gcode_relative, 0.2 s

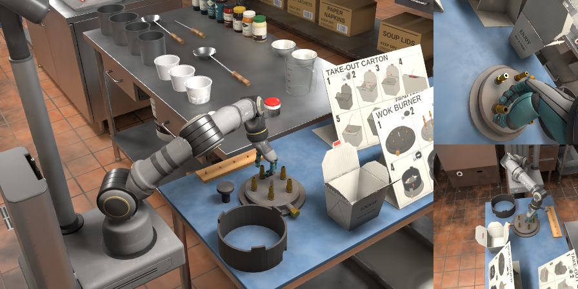R 531 39 951, -8 34 -94, 20 -91 -35, 24, tips 12 21 105, 20 57 105, 5 58 105. Base. Camera -234 -1020 1906, 42 72 -55, 85 -53 -5

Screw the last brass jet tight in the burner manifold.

G91 G1 X0.8 Y-0.1 Z-0.3 A0.3 B0.0 C25.4 S23.7
